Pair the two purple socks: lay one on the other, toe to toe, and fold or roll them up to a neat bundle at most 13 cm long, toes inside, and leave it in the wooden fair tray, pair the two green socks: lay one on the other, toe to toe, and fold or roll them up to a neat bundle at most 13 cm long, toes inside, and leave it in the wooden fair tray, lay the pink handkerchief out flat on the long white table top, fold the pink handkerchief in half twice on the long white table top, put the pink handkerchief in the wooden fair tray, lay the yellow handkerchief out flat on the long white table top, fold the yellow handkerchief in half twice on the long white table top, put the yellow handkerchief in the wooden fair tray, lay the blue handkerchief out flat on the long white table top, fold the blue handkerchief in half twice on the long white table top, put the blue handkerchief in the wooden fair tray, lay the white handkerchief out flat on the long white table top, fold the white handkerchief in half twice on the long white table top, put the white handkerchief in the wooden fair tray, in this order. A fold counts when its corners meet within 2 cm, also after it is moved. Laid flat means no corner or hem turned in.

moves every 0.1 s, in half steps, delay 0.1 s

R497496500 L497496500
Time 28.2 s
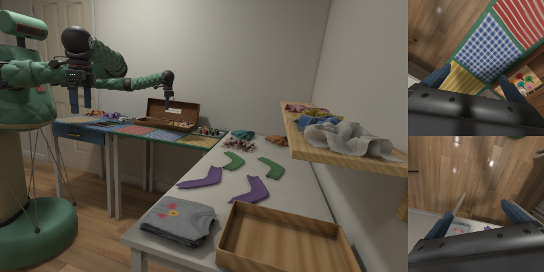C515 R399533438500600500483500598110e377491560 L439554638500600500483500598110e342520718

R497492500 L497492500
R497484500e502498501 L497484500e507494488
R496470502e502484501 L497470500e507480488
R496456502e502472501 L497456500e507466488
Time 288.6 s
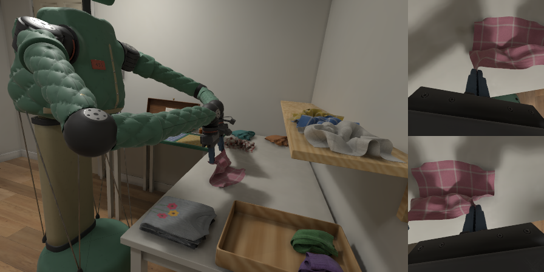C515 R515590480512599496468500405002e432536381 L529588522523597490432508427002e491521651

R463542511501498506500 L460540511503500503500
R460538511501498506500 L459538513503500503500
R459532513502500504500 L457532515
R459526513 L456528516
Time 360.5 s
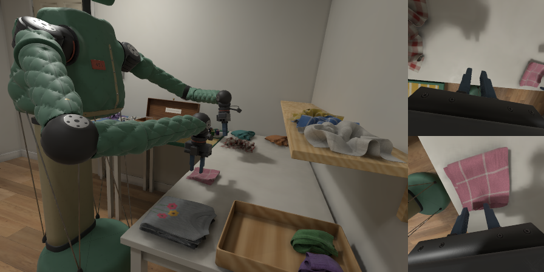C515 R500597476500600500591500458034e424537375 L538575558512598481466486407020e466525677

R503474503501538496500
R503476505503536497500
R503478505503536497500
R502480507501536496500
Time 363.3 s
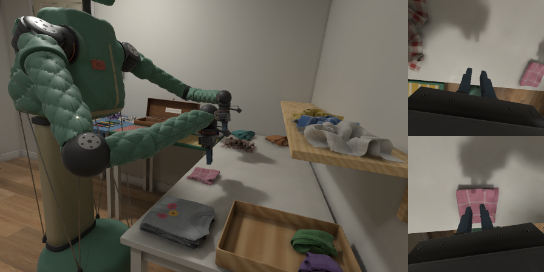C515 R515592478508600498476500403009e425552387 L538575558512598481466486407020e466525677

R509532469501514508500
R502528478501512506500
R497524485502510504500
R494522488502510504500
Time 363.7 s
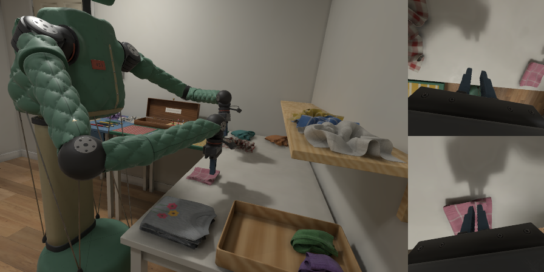C515 R518599472502600499467500406008e423554387 L538575559512598481466486407020e466525677

R495516491502510504500
R495514493
R496510492
R496508492
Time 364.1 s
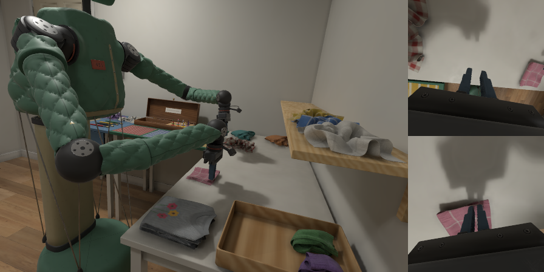C515 R517603471500600500462500408008e422556387 L538575558512598481466486407020e466525677

R497506495
R497504497
R497500497
hold
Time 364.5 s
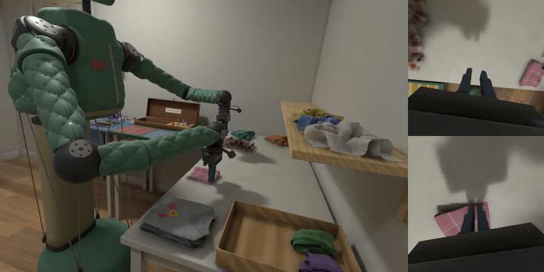C515 R517605470500600500462500408008e421556387 L538575558512598481466486407020e466525677

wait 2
R498500499
R498502499
R498504499
R497504500
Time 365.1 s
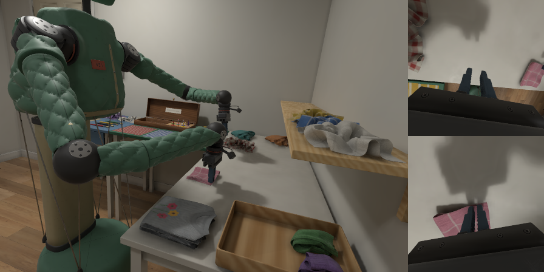C515 R517606469500600500462500408008e421556387 L538575558512598481466486407020e466525677

R497504500
R496504499
hold
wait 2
R498480499
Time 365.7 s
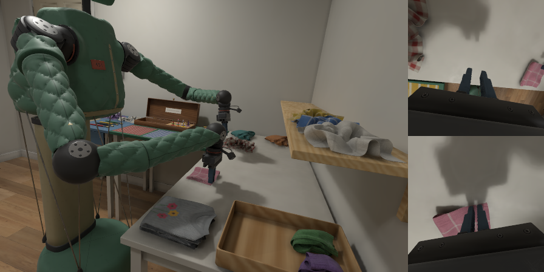C515 R517606470500600500462500408008e421556387 L537575558512598481466486407020e466525677

R497464500
R498458499
R497460500500500500509
R496464505500500497500
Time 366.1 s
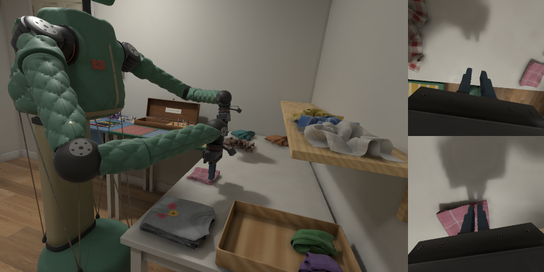C515 R517600470500600500462500407008e422554386 L538575558512598481466486407020e466525677

R495470516498500496518
R492474529498500496500
R490474544498500496509
R486478558498502496500
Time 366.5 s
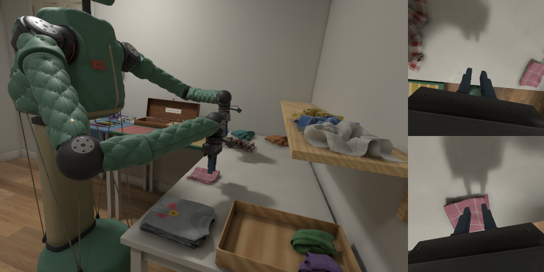C515 R516595473502600499462500407026e424553387 L537575558512598481466486407020e466525677

R483482569498502496509
R480486579499500494500
R480490579
R486494553500500497500
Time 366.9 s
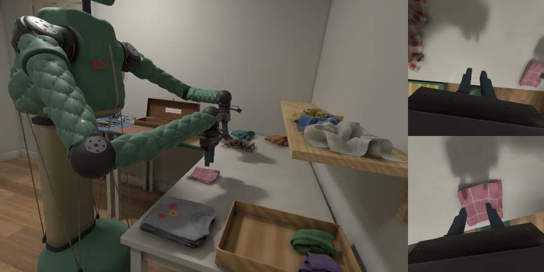C515 R513591489506600498461500408044e430556396 L538575558512598481466486407020e466525677

hold
R497496500
hold
R498504499500500503495
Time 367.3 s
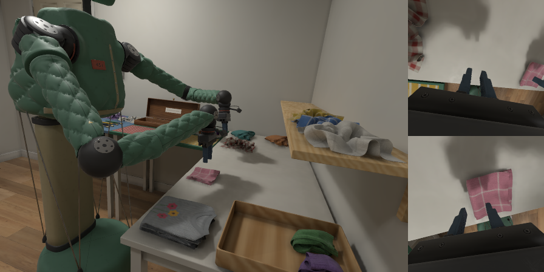C515 R512591494506600497461500408044e430556398 L538575558512598481466486407020e466525677

R500534497501498508500
R500562497503496513500
R500562497502496510500
R498540499
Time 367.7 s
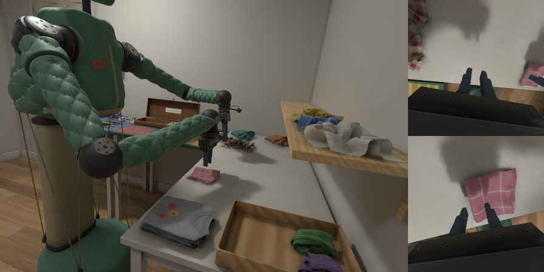C515 R512598493501600498463499407039e430558399 L538575559512598481466486407020e466525677

R497520497
R497512497
R497506497
hold
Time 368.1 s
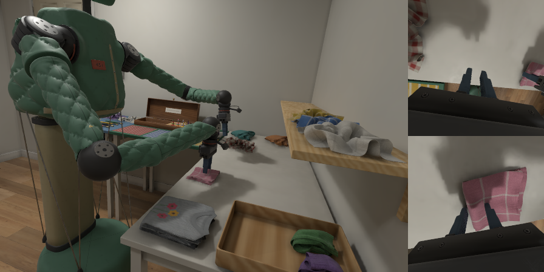C515 R512605493499600499463499407039e429560400 L537575558512598481466486407020e466525677

hold
R498496499
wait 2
R498496499
hold
R498496499
hold
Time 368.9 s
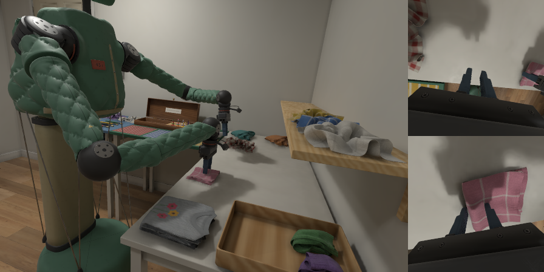C515 R512605493499600499463499407039e429560400 L538575558512598481466486407020e466525677

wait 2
R498500499
R498504499
R497504500
R496504499
R497504497
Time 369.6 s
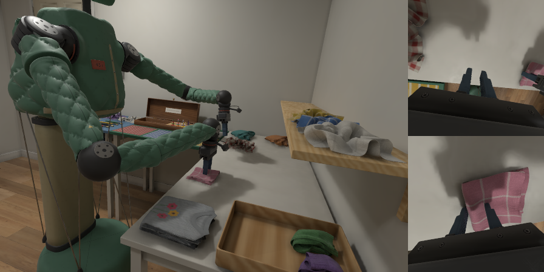C515 R512606493499600499463499407039e428560400 L538575558512598481466486407020e466525677

R498502499
hold
hold
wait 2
R498502499
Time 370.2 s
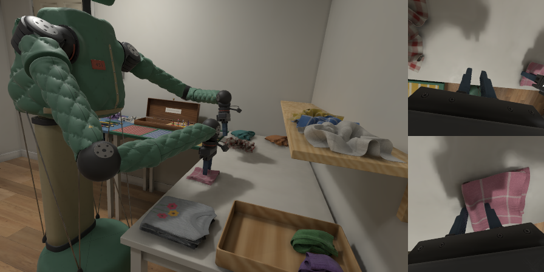C515 R512606493499600498463498407039e428560400 L537575558512598481466486407020e466525677

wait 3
R498504499
hold
hold
R495502496500500500495
R495502493
R495502491501500498490
R493504489
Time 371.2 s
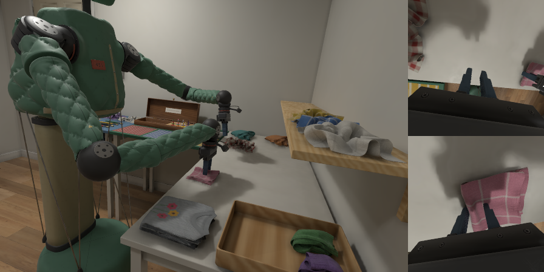C515 R512606492499600498463498407029e428560400 L538575558512598481466486407020e466525677

R493502489502500501493
R493502489
R495504493500500500494
R495504493
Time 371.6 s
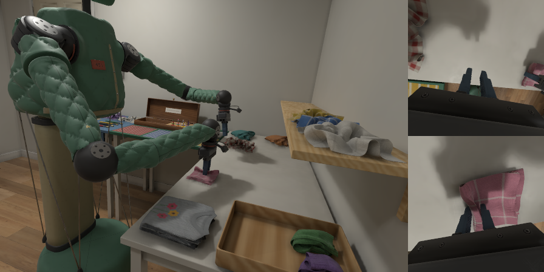C515 R511606491499600498464498407017e427560398 L538575558512598481466486407020e466525677

R493504492500500500493
R493502492
R495502493500500500493
R495504493
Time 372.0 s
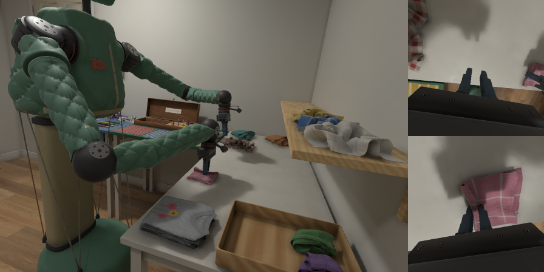C515 R511606490499600498464498407013e427560397 L538575558512598481466486407020e466525677

R497504495500502500494
R497504495
R497504495500500500500
hold
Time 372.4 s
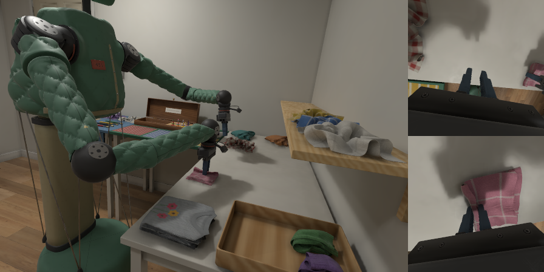C515 R511606489499600498463498407013e426560397 L538575558512598481466486407020e466525677

hold
hold
R498486499493500502500
R500474500488500506500
R501466498485500506495e547462512
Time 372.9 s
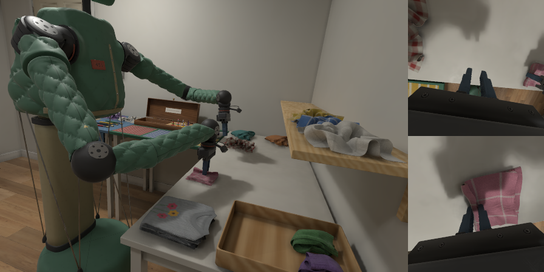C515 R511605489498600496463495407011e429558398 L538575558512598481466486407020e466525677

R501462498483500505495e556440504
R502458494481492505495e562424499
R500458490481484505500e562416499
R501460486481480505500e557414497
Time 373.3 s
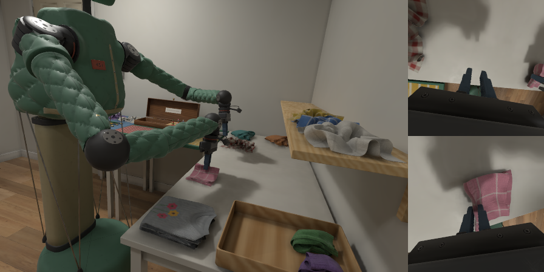C515 R511598489495599485466484407011e437548397 L538575558512598481466486407020e466525677

R501458483481478505500e555410498
R502460481481478505500e553408501
R504460480481478505500e551410507
R505462478481480505500e545410508
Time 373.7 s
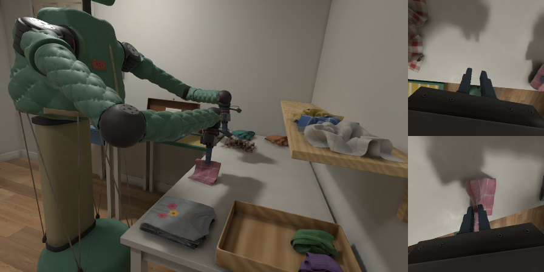C515 R512590485496595468483468407011e450524395 L538575558512598481466486407020e466525677

R503466477481480505500e541412510
R504466475483476502500e537410509
R504466475486472499500e531410507
R505468471487472497500e525410504
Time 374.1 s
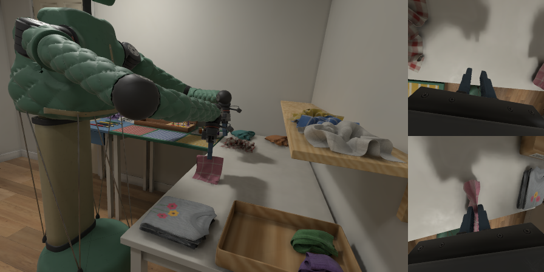C515 R514584481499590456497456410011e456510395 L538575558512598481466486407020e466525677

R505470468487472497500e519412502
R505472463487472497500e510432498
R504472460485472496500
R504474457485472496500
